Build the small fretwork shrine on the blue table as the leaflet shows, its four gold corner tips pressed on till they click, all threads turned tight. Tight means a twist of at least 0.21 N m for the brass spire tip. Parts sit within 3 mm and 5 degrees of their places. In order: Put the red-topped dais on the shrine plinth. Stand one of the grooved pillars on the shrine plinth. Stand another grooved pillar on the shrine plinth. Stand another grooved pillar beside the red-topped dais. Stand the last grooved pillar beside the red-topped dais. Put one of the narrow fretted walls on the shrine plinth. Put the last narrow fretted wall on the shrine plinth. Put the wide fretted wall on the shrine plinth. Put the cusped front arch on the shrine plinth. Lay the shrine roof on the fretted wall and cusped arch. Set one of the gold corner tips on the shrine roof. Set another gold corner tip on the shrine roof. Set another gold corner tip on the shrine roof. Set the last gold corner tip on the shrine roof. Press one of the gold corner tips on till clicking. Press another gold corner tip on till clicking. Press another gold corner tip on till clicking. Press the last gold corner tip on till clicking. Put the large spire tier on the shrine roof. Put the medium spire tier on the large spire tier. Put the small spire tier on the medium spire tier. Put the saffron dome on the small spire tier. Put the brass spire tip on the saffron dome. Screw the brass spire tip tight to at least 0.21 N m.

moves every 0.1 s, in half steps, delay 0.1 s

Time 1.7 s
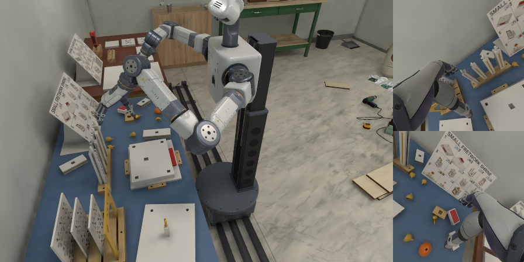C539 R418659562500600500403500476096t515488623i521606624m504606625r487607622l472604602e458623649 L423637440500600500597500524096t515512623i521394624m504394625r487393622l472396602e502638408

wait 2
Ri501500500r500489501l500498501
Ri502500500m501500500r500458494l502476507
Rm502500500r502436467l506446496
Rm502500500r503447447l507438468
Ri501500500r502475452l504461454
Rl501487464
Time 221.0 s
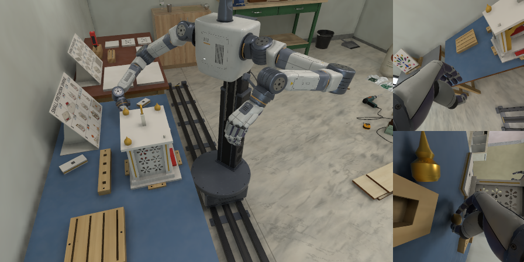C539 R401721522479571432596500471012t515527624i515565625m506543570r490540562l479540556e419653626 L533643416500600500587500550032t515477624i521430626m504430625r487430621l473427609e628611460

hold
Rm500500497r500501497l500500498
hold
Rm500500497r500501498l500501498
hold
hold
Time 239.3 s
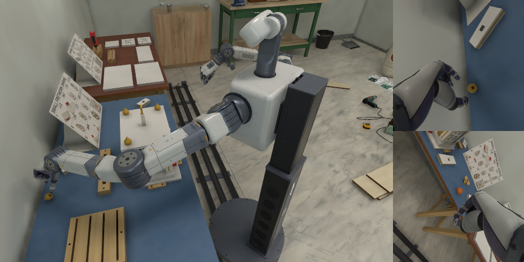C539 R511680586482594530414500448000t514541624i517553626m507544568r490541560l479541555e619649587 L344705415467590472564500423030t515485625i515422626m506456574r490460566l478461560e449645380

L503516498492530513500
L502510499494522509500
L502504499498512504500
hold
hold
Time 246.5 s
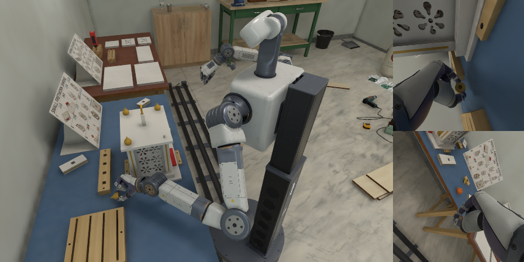C539 R511680586482594530414500448000t514541624i517553626m507544568r490541560l479541555e619649587 L416717410426562473538505408013t515472624i515434625m507455562r490458556l478458551e530687361

L500500500
hold
L500500500
L500506500
L500512500t501490497i502510497r500499500
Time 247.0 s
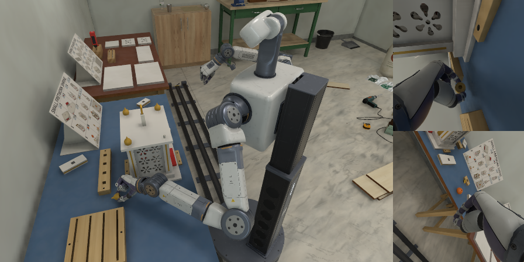C539 R511680586482594530414500448000t514541624i517553626m507544568r490541560l479541555e619649587 L416717410426562473538505408013t515472624i515434625m507455562r490458556l478458551e531687361

L500516500t501496499i501504499
L500516500t500501500i500499500r500501500
L500512500t500503500i500497500r500501500
Lt500505500i500495500
Lt500509500i500491500m500501505r500501502l500501501
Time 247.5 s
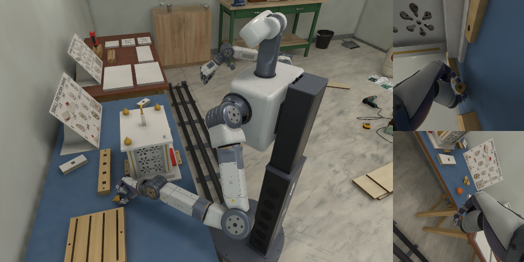C539 R511680586482594530414500448000t514541624i517553626m507544568r490541560l479541555e619649587 L416721410426562473538505408016t515475624i515432625m507455562r490458556l478458551e531688362

Lm500501506r500501506l501502505
Lr500500505l500501504
Li500499500m500500506r500501504l501501506
Lm500500505r500500502
Lm500501505r500500502l501501504
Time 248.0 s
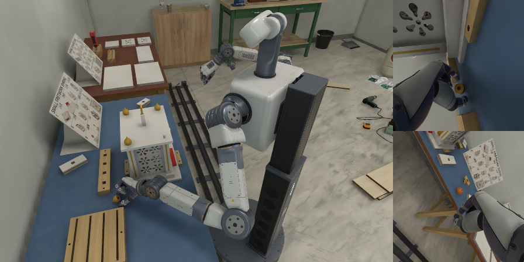C539 R511680586482594530414500448000t514541624i517553626m507544568r490541560l479541555e619649587 L416721410426562473538505408028t515483624i515424625m507456570r490459562l479460556e531688362

Lr500500502l500500502
Lr500500502
Lr500500502l500500501
L503492500r500500502
L507480503e508500504
L509468503502500496500
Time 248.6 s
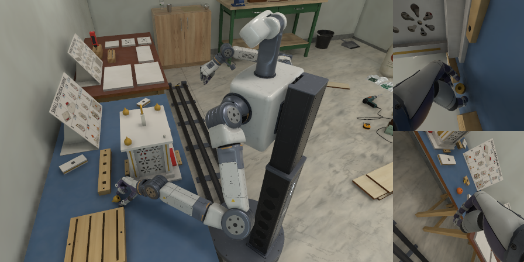C539 R511680586482594530414500448000t514541624i517553626m507544568r490541560l479541555e619649587 L416720410426562473538505408028t515483624i515424625m507457574r490459566l479461560e531688362

L508462501505500487500t500502500i500498500
L502464496508500477500
L495468493512500468500
L489474491514500464500
L486478490514500461500
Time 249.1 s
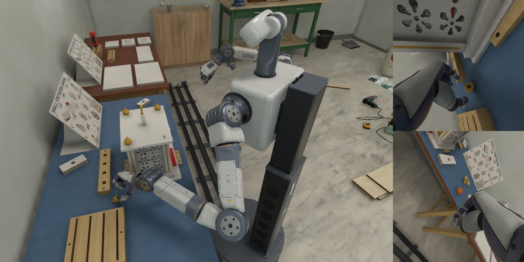C539 R511680586482594530414500448000t514541624i517553626m507544568r490541560l479541555e619648587 L417712410438575478539505408030t515485624i515422625m507457574r490459566l479461560e526681356

L487480492516500460500
L485482493516502460500
L484486491514502461500
L484488491514500461500
L483490493515500463500
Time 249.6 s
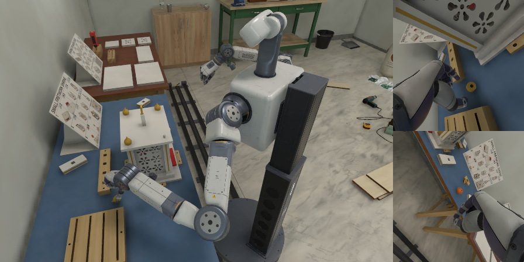C539 R511680586482594530414500448000t514541624i517553626m507544568r490541560l479541555e619648587 L415708408467594489539503408030t515485624i515422625m507457574r490459566l479461560e509669349

L483492493515500463500
L480494492515500463500
L480498492514500461500
L480502492514500461500
L478504493515498463500
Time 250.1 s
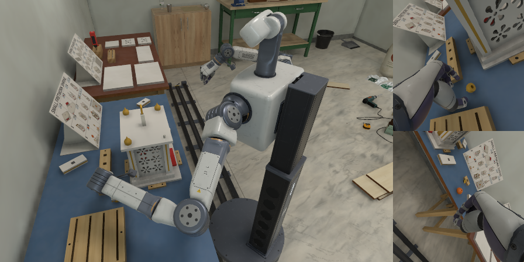C539 R511680586482594530414500448000t514541624i517553626m507544568r490541560l479541555e619648587 L412707407500600503540502409030t515485624i515422625m507457574r490459566l479461560e494663349

L478506493515498463500
L478508493515500463500
L477510494515500463500
L477512494515500463500
L477514494514498464500
